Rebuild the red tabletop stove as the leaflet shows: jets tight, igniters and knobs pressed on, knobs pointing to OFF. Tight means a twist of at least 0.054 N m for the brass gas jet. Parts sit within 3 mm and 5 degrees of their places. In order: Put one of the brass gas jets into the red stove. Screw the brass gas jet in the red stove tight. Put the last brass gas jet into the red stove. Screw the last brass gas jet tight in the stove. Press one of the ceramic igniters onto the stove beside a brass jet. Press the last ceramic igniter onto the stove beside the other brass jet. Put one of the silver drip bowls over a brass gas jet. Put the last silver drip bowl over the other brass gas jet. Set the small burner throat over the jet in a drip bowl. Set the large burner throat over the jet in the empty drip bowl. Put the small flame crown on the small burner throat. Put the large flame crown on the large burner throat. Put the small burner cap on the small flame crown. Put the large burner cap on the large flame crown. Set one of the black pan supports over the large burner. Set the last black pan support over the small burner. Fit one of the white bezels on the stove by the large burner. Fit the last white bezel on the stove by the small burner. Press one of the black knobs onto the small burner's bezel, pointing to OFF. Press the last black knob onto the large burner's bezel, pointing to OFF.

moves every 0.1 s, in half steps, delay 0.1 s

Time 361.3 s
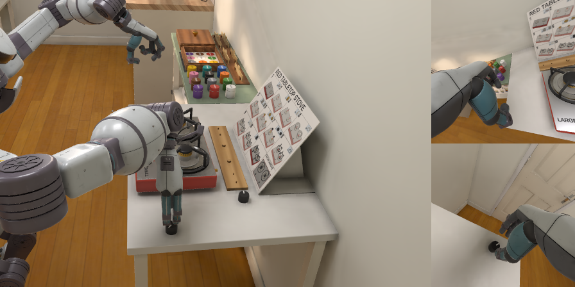C533 R488693465500600500510500400043t522526653i533590654m509589654e431626394 L448653628500600500419500442030t524477634i524407636m509446592e346633688

L488486602500512500500e431548521
L489496589500510500500
L491506562500508500500
R500502500 L495512535
hold
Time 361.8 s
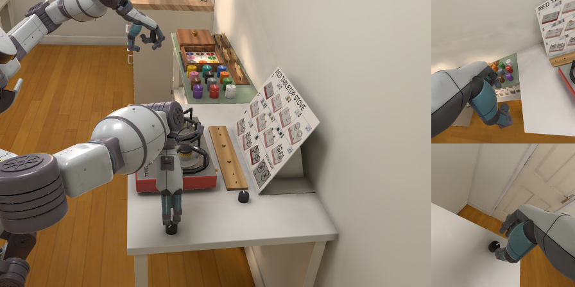C533 R488693465500600500510500400043t522526653i533590654m509589654e431626394 L446652647500600499414500449030t524477634i524407636m509446592e334641691

hold
L501500499
hold
R500506500
R501524501
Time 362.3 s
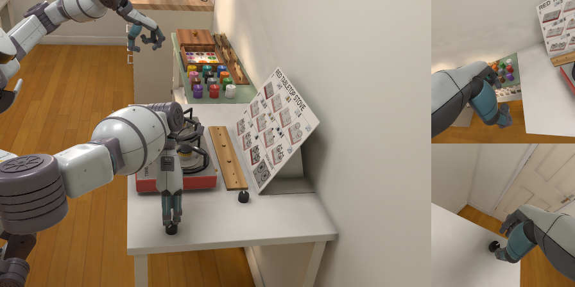C533 R488694465500600500510500400043t522526653i533590654m509589654e431626394 L446653648500600500414500449030t524477634i524407636m509446592e332642691

R501542501
R501550501
R501544501t500503500i500498500m500498500
R500534500t500502500i501500500m500500501
R499522499t500508498i500497499m500497499
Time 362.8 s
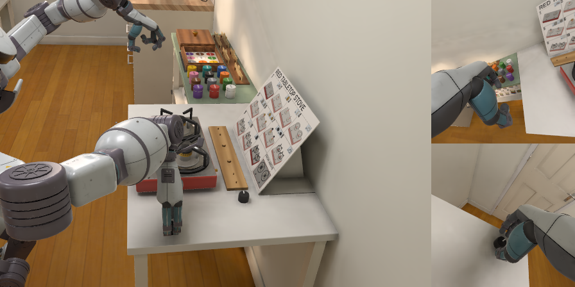C533 R489704465500600500510500400040t522528653i533589654m509588654e433631395 L446653648500600500414500449030t524477634i524407636m509446592e332642691

Rt500502500i500499500m500498500
Rt500503500i500496500m500495500
R501500501
Rt500503500i500496500m500495500
Rt500503500i500496500m500495500
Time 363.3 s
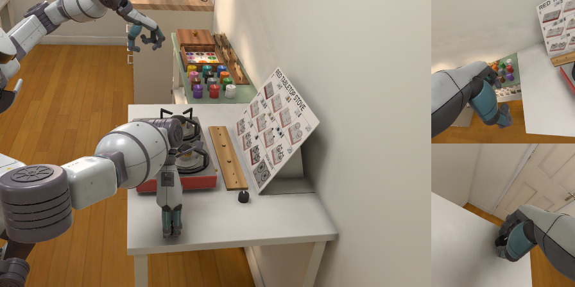C533 R489706465500600500510500400031t522533653i534585654m509583654e433632395 L446653648500600500414500449030t524477634i524407636m509446592e332642691

Rt500503500m500495500
Rt499498500i500496500m500501500
Ri500496500
Rt500501500i500501500m500499499
Rt501513497i499497499m500493498
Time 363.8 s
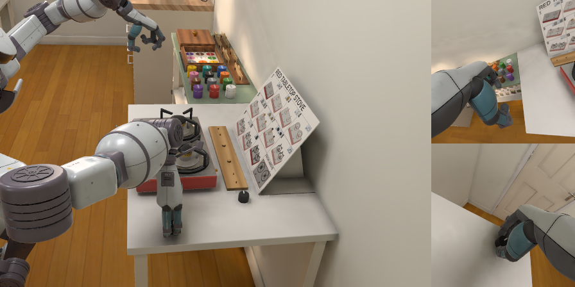C533 R489706465500600500510500400029t521531653i534580654m509582654e433632395 L446653648500600500414500449030t524477634i524407636m509446592e332642691

Rt502519495i499495498m500490497
Rt501514497m500492498
Rt501515496i499492498m499491497
R499494501t501518495i499491498m499490496
R497480503500496500500t501519495m499490496e496482501
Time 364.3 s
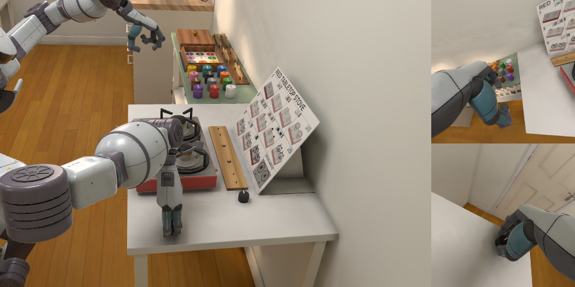C533 R488705465500600500510500400025t522535653i534580654m509580654e433632395 L446653648500600500414500449030t524477634i524407636m509446592e332642691

R496464513500486500500t501520494i499491497m500489496
R488446531500466500500t501521494i499490497
R480438548500446500500
R473438561500430500500t501523493i498490497m499488495
R470446566500424500500t502526492i498489497m499487495e480472489
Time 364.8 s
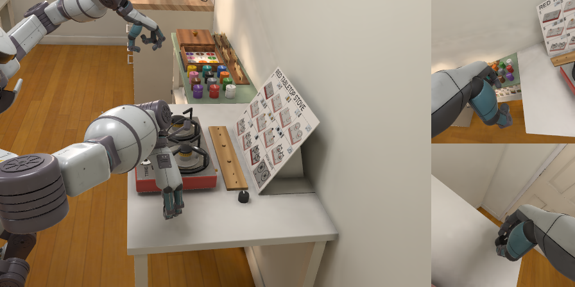C533 R485692474500600500545500411024t522535653i534580654m509580654e430625394 L446653648500600500414500449030t524477634i524407636m509446592e332642691

R470452569500422500500t502528491i498488496m499486494e479476484
R470456569501420501500t502527491e478484483
R470460569501420501500i498487496e479500476
R470464569503420500500e485522473
R468468568503420500500e493546473
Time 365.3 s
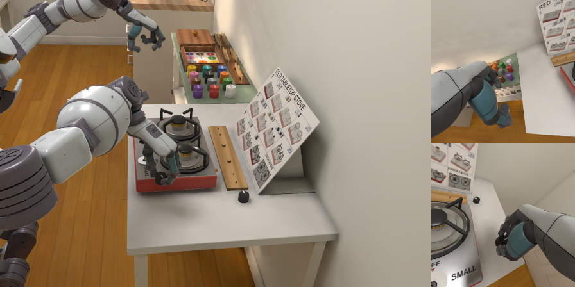C533 R476681493500600498593499464024t522535653i534580654m509580654e426622390 L446653648500600500414500449030t524477634i524407636m509446592e332642691

R470472566504420501500e495548477
R473478566504422501500e493530484
R471484568504422501500e493520487
R470490569504420501500e496518490
R470504566503422503500e503518497
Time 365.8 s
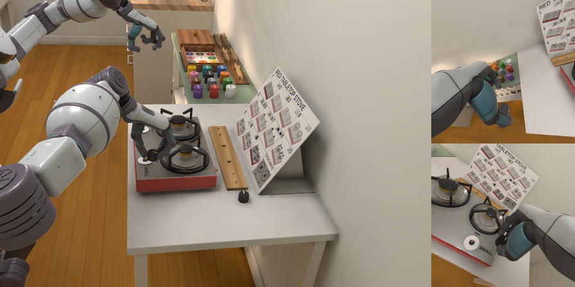C533 R468675511501600498593500536024t522535653i534580654m509580654e426629387 L446653648500600500414500449030t524477634i524407636m509446592e332642691

R474522559503430503500
R480536548504444501500
R490536527504468501500
R496528510504488501500
R500516503
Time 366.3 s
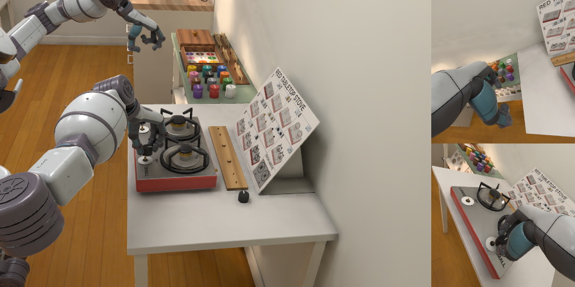C533 R464682521501600499571500570024t522535653i534580654m509580654e428635389 L446653648500600500414500449030t524477634i524407636m509446592e332642691

R500506500501500501500
R500502500
hold
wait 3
R494506506500498500500
R490512513500496500500
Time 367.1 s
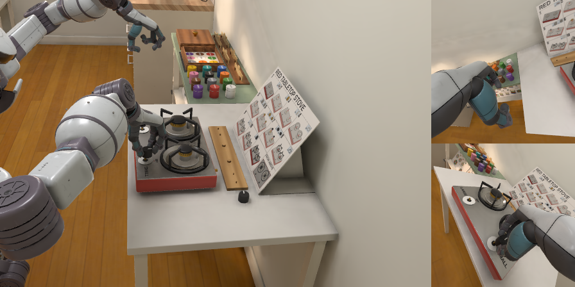C533 R464683522500600500571500571024t522535653i534580654m509580654e428635388 L446653648500600500414500449030t524477634i524407636m509446592e332642691

R490516513
R496518507
R497516503e500500497
R499512501
hold
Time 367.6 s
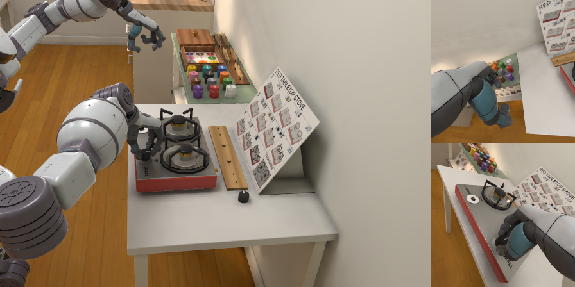C533 R462687524500600500570500572024t522535653i534580654m509580654e430636390 L446653648500600500414500449030t524477634i524407636m509446592e332642691

R500502500
hold
hold
R500508500
R500516500
R500520500
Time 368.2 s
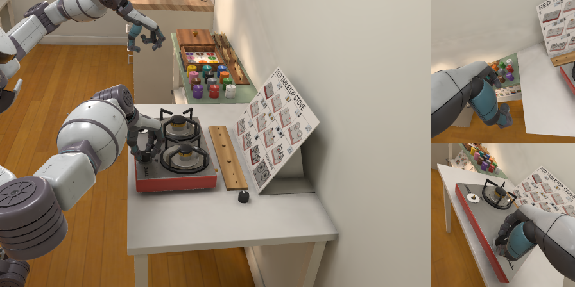C533 R462689524500600500570500572024t522535653i534580654m509579654e430637390 L446653648500600500414500449030t524477634i524407636m509446592e332642691

R500522500
hold
hold
R500512500
R500506500
R500500500
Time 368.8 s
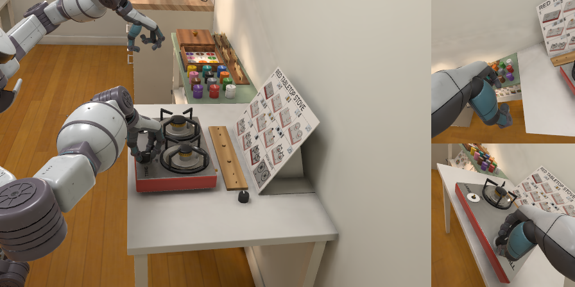C533 R462689524500600500570500572024t521535653i534580654m509579654e430637390 L446653648500600500414500449030t524477634i524407636m509446592e332642691

R500496500
R500496500
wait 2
R500496500t501514497i499494499m500493498
Rt500499500i500499500m500499500
Ri500501500m500501500
hold
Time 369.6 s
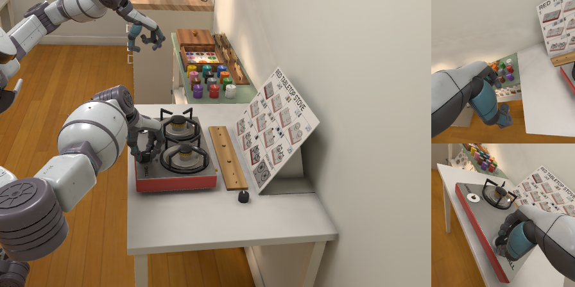C533 R462689524500600500570500572028t521533653i534581654m509581654e430637390 L446653648500600500414500449030t524477634i524407636m509446592e332642691

Rt500500499i500501499m500501499
Ri500501500
Rt500496500i500504500m500504500
Rt500496500i500504500m500504500
Rm500504500
Ri500501500m500502500
R500500500t500500501i500501501
